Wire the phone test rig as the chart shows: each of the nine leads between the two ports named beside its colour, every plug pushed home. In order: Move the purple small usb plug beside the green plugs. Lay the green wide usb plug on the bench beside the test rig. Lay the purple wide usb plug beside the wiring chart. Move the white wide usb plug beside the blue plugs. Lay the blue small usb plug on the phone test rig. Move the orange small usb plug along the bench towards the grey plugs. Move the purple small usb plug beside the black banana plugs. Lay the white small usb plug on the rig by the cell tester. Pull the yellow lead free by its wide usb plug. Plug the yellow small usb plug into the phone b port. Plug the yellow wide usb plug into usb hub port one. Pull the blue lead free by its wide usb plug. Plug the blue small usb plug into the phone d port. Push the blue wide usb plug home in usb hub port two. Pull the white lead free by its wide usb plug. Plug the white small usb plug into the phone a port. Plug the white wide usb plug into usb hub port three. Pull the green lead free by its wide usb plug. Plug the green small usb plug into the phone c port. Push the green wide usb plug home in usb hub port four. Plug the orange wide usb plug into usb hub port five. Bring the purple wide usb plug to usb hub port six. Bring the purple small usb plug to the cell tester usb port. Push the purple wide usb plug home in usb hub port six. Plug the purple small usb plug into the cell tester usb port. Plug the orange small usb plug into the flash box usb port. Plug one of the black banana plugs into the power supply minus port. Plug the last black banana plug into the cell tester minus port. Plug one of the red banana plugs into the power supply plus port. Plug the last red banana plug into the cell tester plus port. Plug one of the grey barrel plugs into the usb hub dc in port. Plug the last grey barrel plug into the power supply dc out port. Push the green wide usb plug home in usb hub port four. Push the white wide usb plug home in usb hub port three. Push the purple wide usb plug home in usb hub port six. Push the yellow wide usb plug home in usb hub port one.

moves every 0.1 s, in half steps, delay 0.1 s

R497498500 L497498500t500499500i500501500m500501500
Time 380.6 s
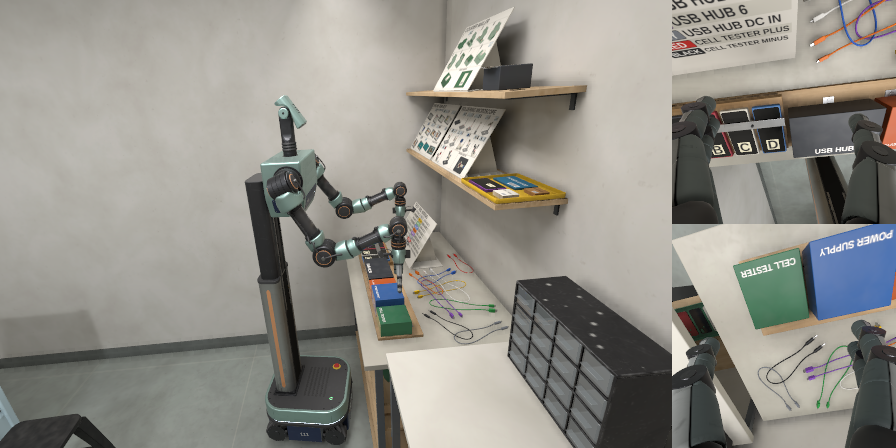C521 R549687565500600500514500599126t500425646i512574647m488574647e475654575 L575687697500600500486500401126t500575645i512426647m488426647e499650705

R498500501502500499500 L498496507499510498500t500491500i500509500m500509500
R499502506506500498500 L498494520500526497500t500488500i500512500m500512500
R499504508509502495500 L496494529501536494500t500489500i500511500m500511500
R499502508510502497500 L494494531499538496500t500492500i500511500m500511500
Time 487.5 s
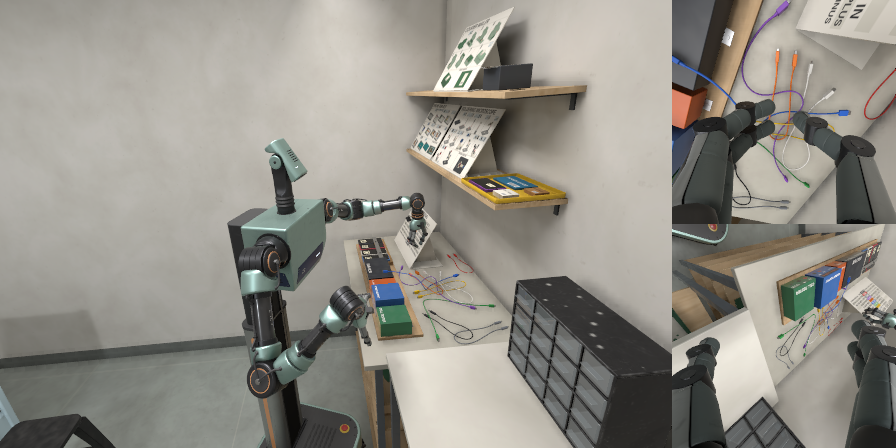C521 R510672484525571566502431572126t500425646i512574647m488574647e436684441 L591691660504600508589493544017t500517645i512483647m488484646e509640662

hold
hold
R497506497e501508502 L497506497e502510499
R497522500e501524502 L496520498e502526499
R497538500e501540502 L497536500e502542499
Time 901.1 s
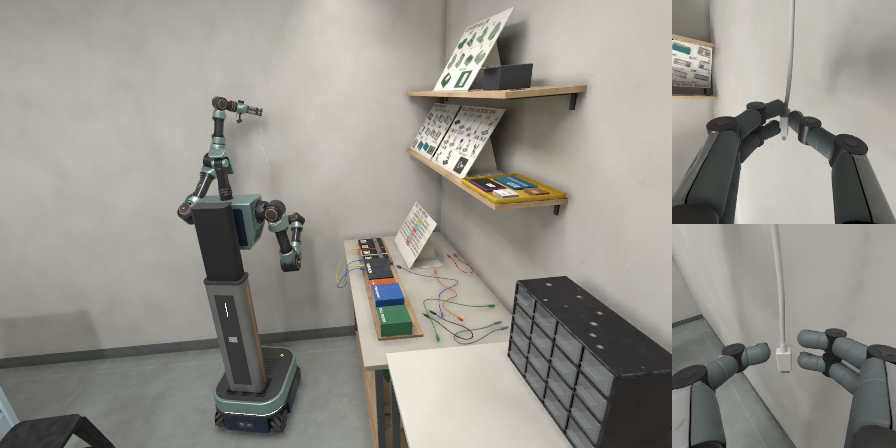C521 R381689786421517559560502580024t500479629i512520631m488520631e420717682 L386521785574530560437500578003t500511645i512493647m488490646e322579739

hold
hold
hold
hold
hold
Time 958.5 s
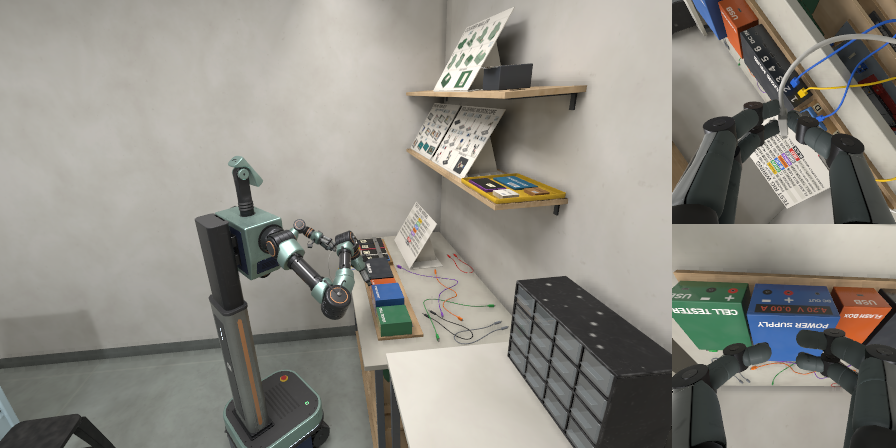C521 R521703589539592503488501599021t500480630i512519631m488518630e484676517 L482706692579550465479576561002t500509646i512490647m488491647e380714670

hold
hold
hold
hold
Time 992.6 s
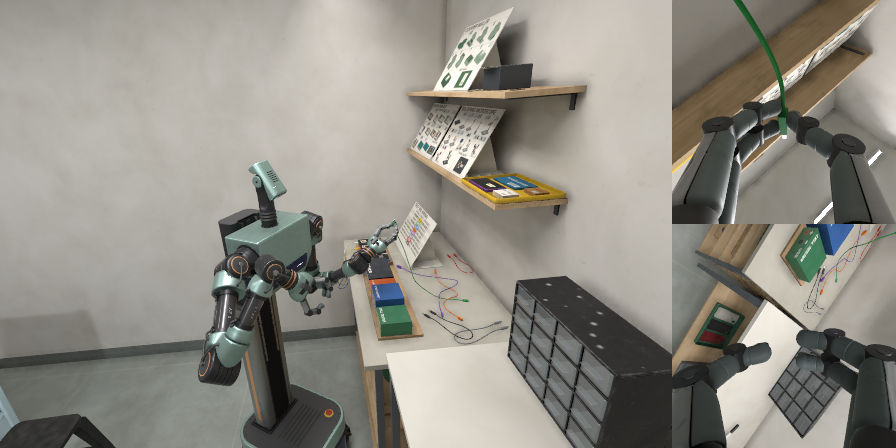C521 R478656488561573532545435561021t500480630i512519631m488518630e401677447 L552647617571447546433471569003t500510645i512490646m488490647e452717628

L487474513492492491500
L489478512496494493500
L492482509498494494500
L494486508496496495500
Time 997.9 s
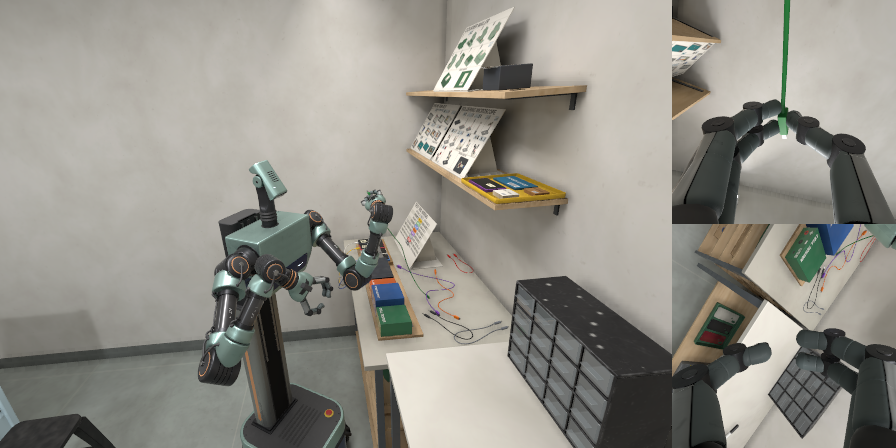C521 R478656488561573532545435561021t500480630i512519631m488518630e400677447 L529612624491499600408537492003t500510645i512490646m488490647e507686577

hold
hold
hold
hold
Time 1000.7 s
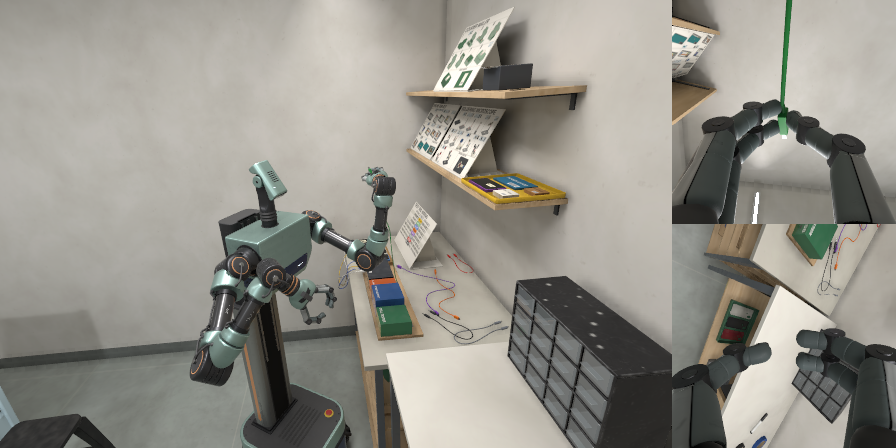C521 R480658477561576524560436549021t500480630i512519631m488518630e395674445 L532585624489501599403521490003t500510645i512490646m488490647e521661575

R500504474501512504500 L539458491499528508500
R498504473501514504500 L544462484497536505500
R498504473501514504500 L545462476497538503500
R497504474503514503500 L544462474498538501500
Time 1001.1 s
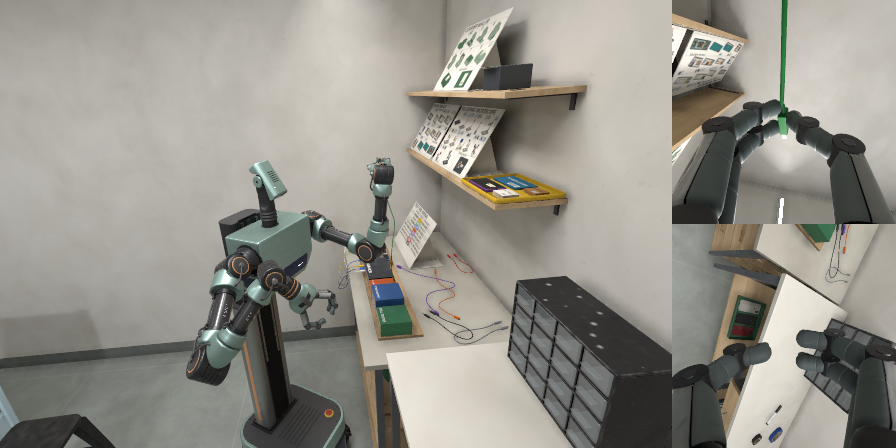C521 R480660470560578519567438542021t500480630i512519631m488518630e393673445 L541575622508503600401514507003t500510645i512490646m488490647e522651571

R498504473504514505500 L545462470500540500500
R498504473501514504500 L543462470500540500500t500486493i500511495m500513494
R497502474501512504500 L540460464499540498500t500487494i500510496m500512495
R495504473501514504500 L539458460499540498500
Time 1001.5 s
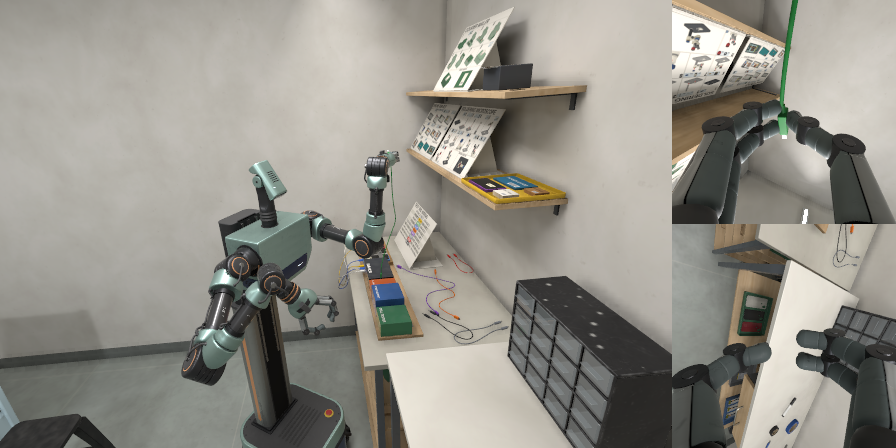C521 R480661464560579514572440534021t500480630i512519631m488518630e391671444 L551568615535504594407514534003t500510645i512490646m488490647e519643567

R495504473501514504500 L537458456502540499500t500485493i500512495m500514494
R495504473501514504500 L534458453503540497500t500483491i500513494m500515493
R495504473501514504500 L532456450502540496500t500487494i500510496m500512495
R494504474501514504500 L530456449500538497500
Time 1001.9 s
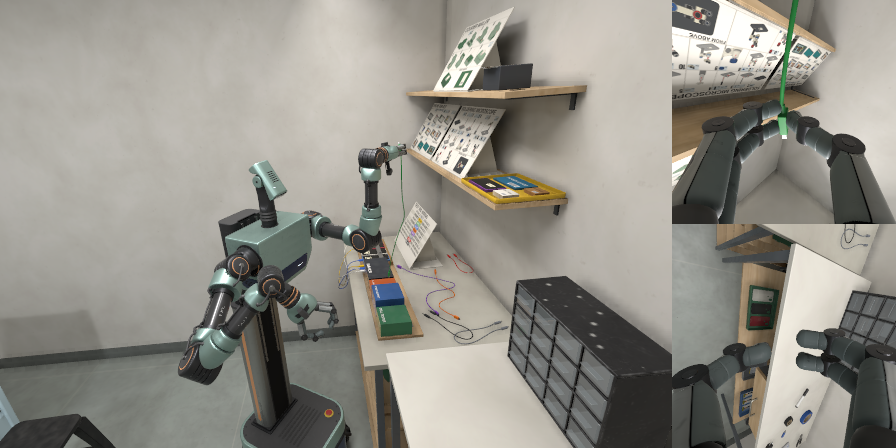C521 R480662458558581509577442526021t500480630i512519631m488518630e389670444 L560559604560503580420514559002t500510645i512490646m488490647e517636564

R494502474500514503500 L526456447502538496500t500486493i500511495m500513494
R494502474500514503500 L522456442502540496500
R493502472501514504500 L518456441505540496500t500484492i500512495m500514494
R492502475501512504500 L515460443505536496500t500483491i500514494m500516493
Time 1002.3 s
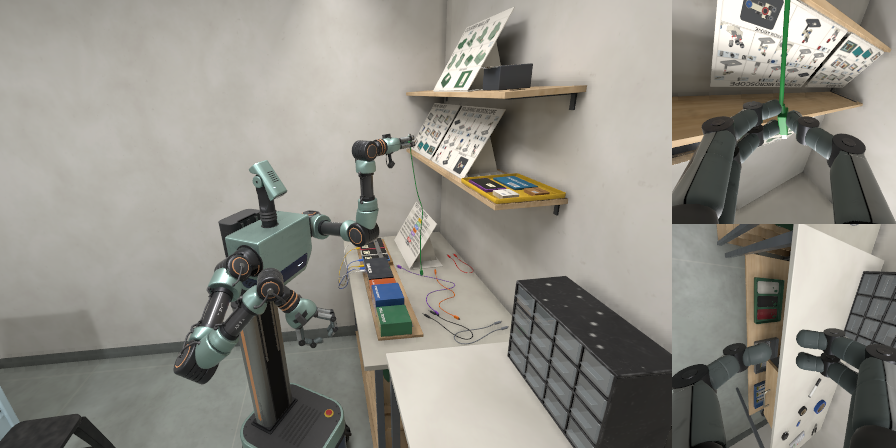C521 R479663451557582504581444517021t500480630i512519631m488518630e387668443 L566550591580500560440515579003t500510645i512490646m488490647e514628562

R496500485501508502500 L509476464502522499500t500484492i500512495m500515494
R497500497 L504488489500510500500t500487494i500510496m500512495
L499498506
hold
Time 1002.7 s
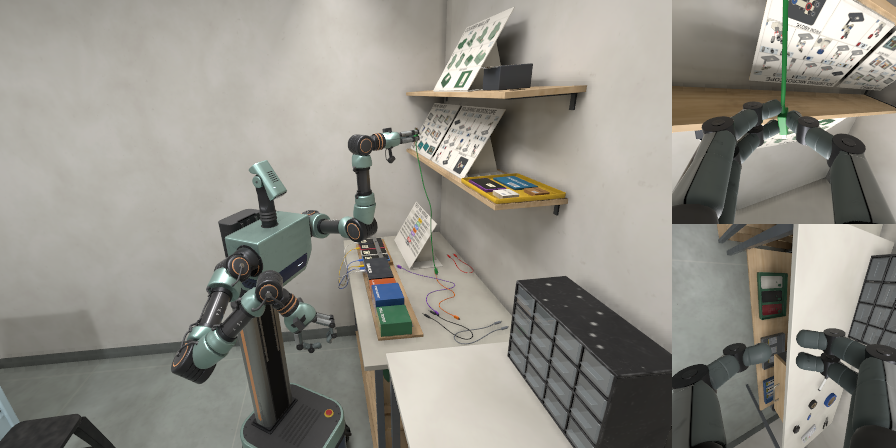C521 R478664447555583502583445512021t500480630i512519631m488518630e386667443 L569544582589499546455514588002t500509645i512490646m488490647e513624562

hold
hold
hold
L499500506
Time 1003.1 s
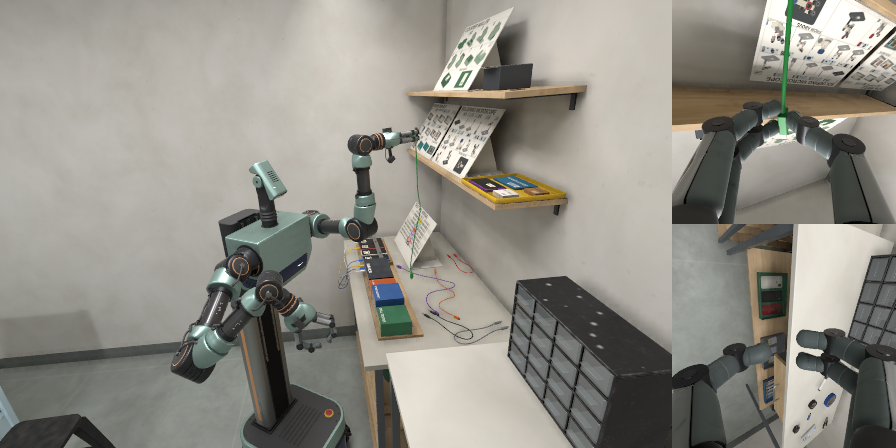C521 R478664447555583502583445512021t500480630i512519631m488518630e386667443 L569544583589499546455514588003t500510645i512490646m488490647e513624562

hold
hold
L499498506
hold
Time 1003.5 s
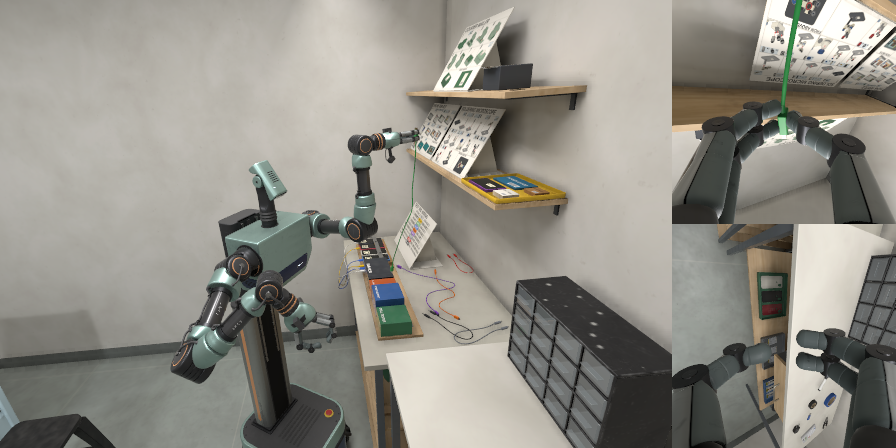C521 R478664447555583502583445512021t500480630i512519631m488518630e386667443 L569544583589499546455514588003t500510645i512490646m488490647e513624562

hold
hold
hold
R495500491498506501500 L501482476500514497500
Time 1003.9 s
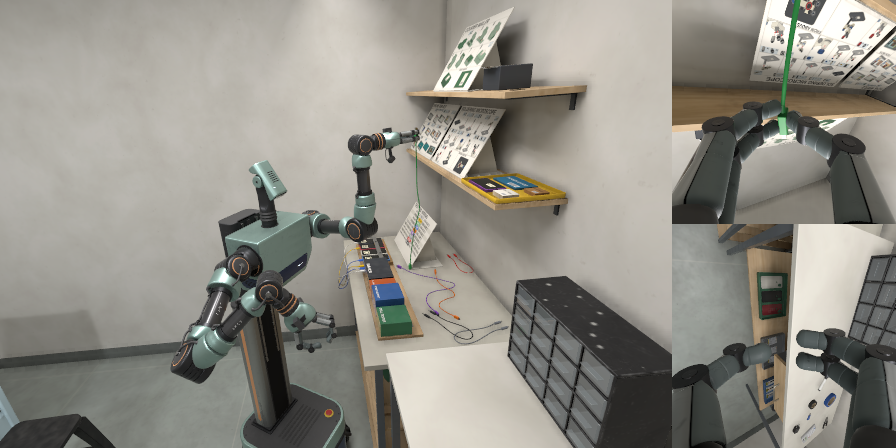C521 R478664447555583502583445512021t500480630i512519631m488518630e386667443 L569544583589499546455514588003t500510645i512490646m488490647e513624562

R492502478500512503500 L505466446502530496500
R490502472501514504500 L503458432505538496500
R488502471501514504500 L501458429506540498500t500485493i500512495m500514494
R490502472500514503500 L498460429505540496500t500483491i500513494m500515493
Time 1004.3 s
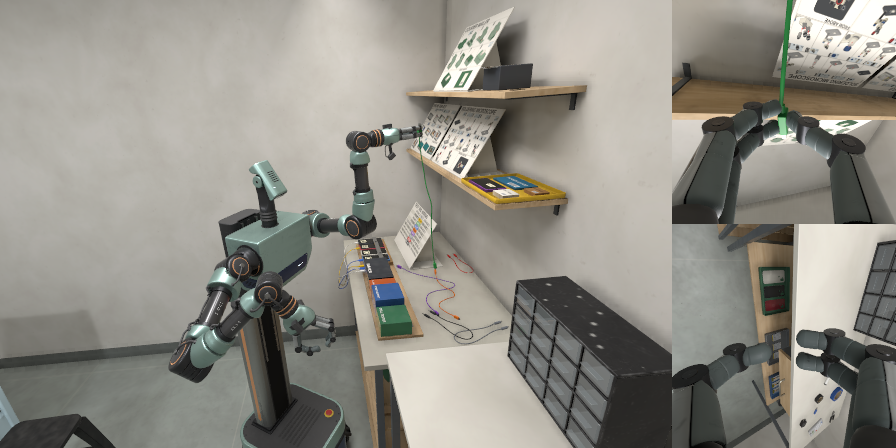C521 R477665443554584498584447506021t500480630i512519631m488518630e385666443 L570539573595496530470513595003t500510645i512490646m488490647e512620562

R491502474500514503500 L495462429505540496500t500482490i500514493m500517492
R488502473500514503500 L491466430506540498500
R488502473500514503500 L487466428507540496500i500514494
R487502472500514503500 L482468429507538496500t500482491
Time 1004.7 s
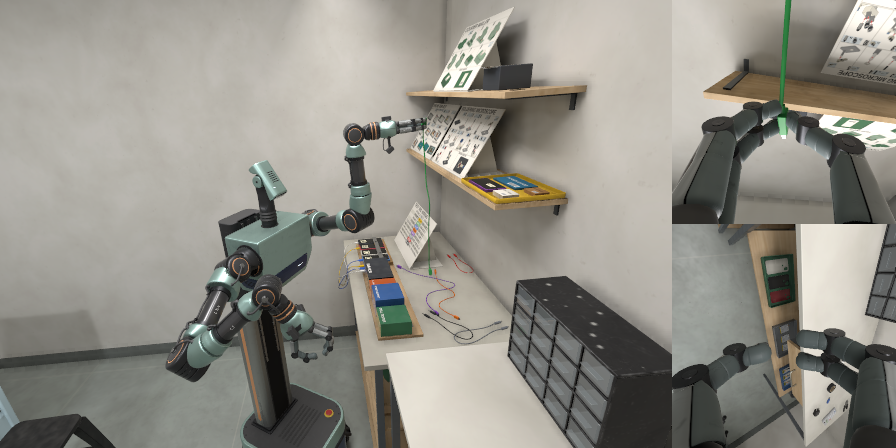C521 R475666436551586493586449497021t500480630i512519631m488518630e383664442 L569531556600494502498510599002t500509645i512490646m488490647e510613563

R487502472500514503500 L480470429506538498500
R485502473500514503500 L476474431507540499500
R487500475500514503500 L474476431507540499500
R487500475500514503500 L471480433507538499500
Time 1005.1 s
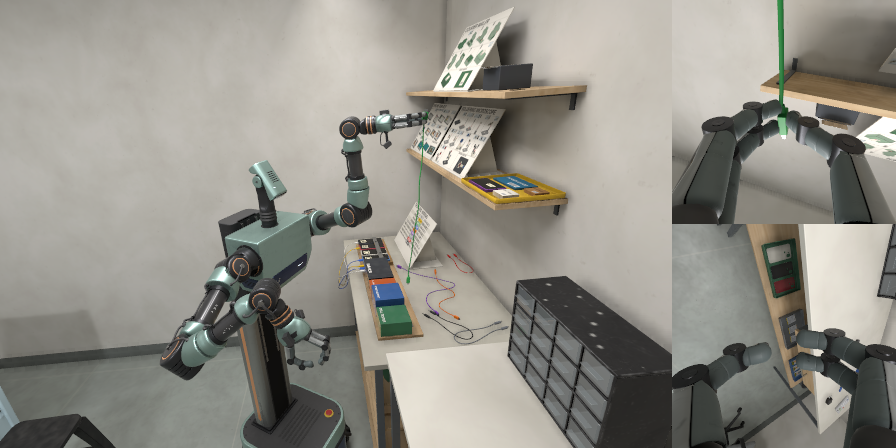C521 R473667430548587488586450489021t500480630i512519631m488518630e380662442 L565525539596493475526505597002t500509645i512490646m488490647e509608564

R485500473500514503500 L468482436507538499500
R484500474498514504500 L466484437507540499500
R484500474498514504500 L463484437506540501500
R484500474500514503500 L460488440507538502500
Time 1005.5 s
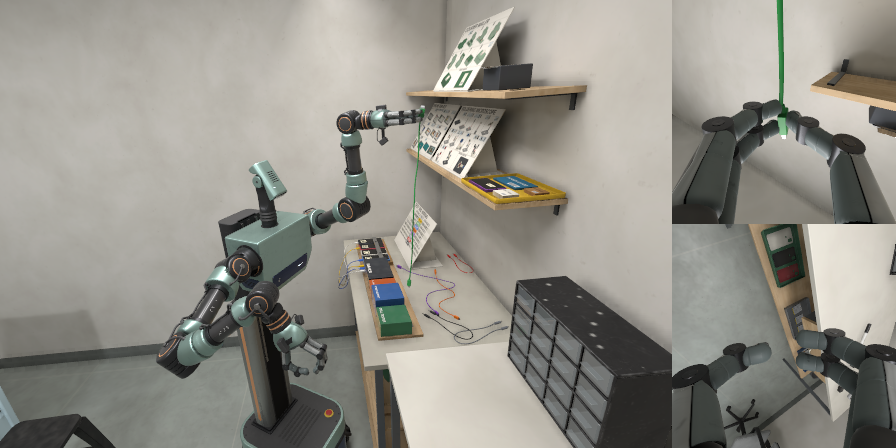C521 R470667423545588484586453480021t500480630i512519631m488518630e379660442 L559522524586495449551499586002t500509645i512490646m488490647e508603566

R483500473500514503500 L456490441507538502500
R483500473498514501500 L453492443506540501500
R481498474498514501500 L454494445506540501500
R482498476497514503500 L455494449504538502500
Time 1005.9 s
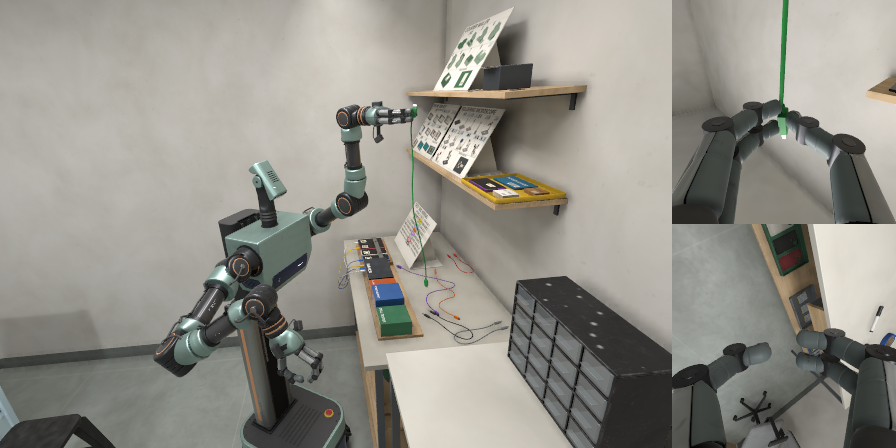C521 R467668417541589479584454471021t500480630i512519631m488518630e377658442 L549520509569499427573497569002t500509645i512490646m488490647e506598567

R482498478498512504500 L456496456503534503500
R485498482500510503500 L458498462503532503500
R486498483498510501500 L461498465501530502500t500487494i500510496m500512495
R487498485498510501500 L464496470500526503500
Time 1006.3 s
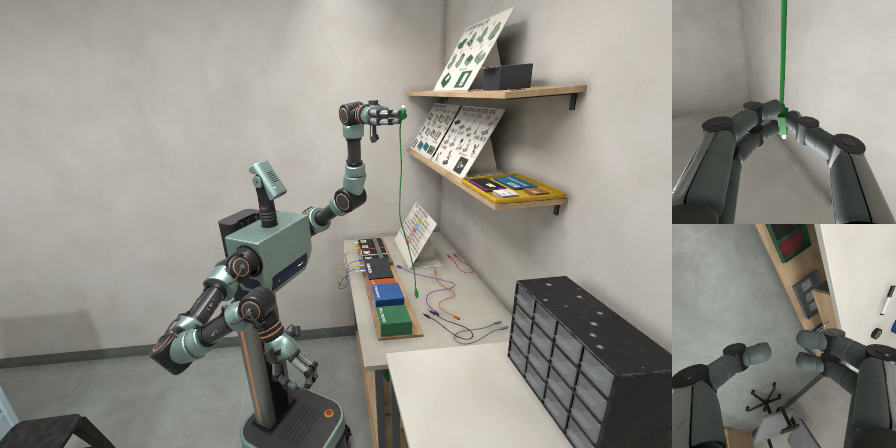C521 R464668412537589475582456464021t500480630i512519631m488518630e375656442 L540520498548503413587496548002t500509645i512490646m488490647e505595569

R487498487498508501500 L468498474500522503500
R488498489498508501500 L472498479500520503500
R490498491498506501500 L475500482500518503500
R491496492500506500500 L478498487498514501500
